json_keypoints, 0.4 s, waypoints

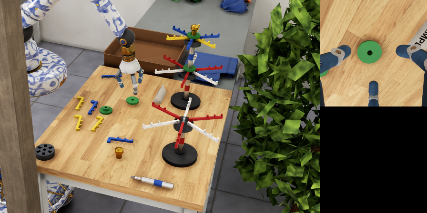R 521 127 90, 10 15 -98, 99 7 11, 78, tips 0 -47 146, 41 23 146, -40 23 146. Base. Camera 1036 -1544 1132, -19 82 -55, 96 27 7
{"arm": {"points": [509.1, 109.7, 207.9, 472.1, 123.8, 84.5, 569.2, 130.6, 95.1], "thumb": [0.0, -47.1, 146.2], "index": [40.9, 23.3, 146.4], "middle": [-40.5, 23.2, 146.3]}, "base": [0.0, 0.0, 0.000]}

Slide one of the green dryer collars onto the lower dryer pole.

{"arm": {"points": [527.5, 122.3, 193.2, 478.8, 117.3, 73.4, 575.7, 126.8, 73.1], "thumb": [0.0, -47.2, 146.2], "middle": [-39.8, 22.5, 145.6]}, "base": [0.0, 0.0, 0.001]}
